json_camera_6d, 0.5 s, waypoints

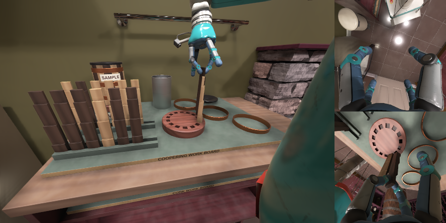R 116 -134 372, 8 98 19, 98 -12 17, 2, tips 0 -7 122, 76 0 121, 0 8 122, -85 0 118. L -420 58 -180, 0 90 45, 96 12 -25, 102, tips 0 58 123, 58 0 123, 0 -58 123, -58 0 123. Base. Head -46 26. Camera 255, 0 -90 -43
{"right": {"position": [0.116, -0.134, 0.372], "rotation": [-0.192, -0.170, 0.967, 0.978, -0.116, 0.174], "gripper": 0.002, "thumb": [0.000, -0.007, 0.122], "index": [0.076, 0.000, 0.121], "middle": [0.000, 0.008, 0.122], "ring": [-0.085, 0.000, 0.118]}, "left": {"position": [-0.420, 0.058, -0.180], "rotation": [0.283, -0.428, 0.859, 0.959, 0.124, -0.254], "gripper": 0.102, "thumb": [0.000, 0.058, 0.123], "index": [0.058, 0.000, 0.123], "middle": [0.000, -0.058, 0.123], "ring": [-0.058, 0.000, 0.123]}, "base": [0.000, 0.000, 0.000], "head": [-0.807, 0.449]}

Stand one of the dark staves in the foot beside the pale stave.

{"right": {"position": [0.114, -0.124, 0.371], "rotation": [-0.189, -0.170, 0.967, 0.979, -0.115, 0.171], "gripper": 0.000, "thumb": [0.000, 0.013, 0.106], "index": [0.075, 0.000, 0.122], "middle": [0.000, -0.022, 0.098], "ring": [-0.085, 0.000, 0.118]}, "left": {"position": [-0.420, 0.058, -0.181], "rotation": [0.283, -0.428, 0.859, 0.959, 0.124, -0.254], "gripper": 0.102, "thumb": [0.000, 0.058, 0.123], "index": [0.058, 0.000, 0.124], "middle": [0.000, -0.058, 0.124], "ring": [-0.058, 0.000, 0.124]}, "base": [0.000, 0.000, 0.000], "head": [-0.806, 0.449]}
